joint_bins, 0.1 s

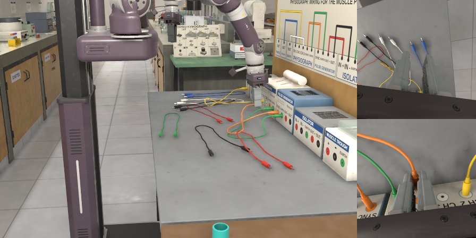R joints -25 74 10 59 -4 32 28, 540 28 834, 10 0 -100, -1 100 0, 11. L joints 60 16 29 99 6 46 -90, 242 470 1047, -1 -19 -98, 42 89 -17, 24. Torso joints 803. Base. Camera 93 -1497 1217, 8 96 -28, 100 -9 -1

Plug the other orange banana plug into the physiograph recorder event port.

128 129 128 127 128 128 128 0 128 128 128 128 128 128 128 65 128 128 128 128
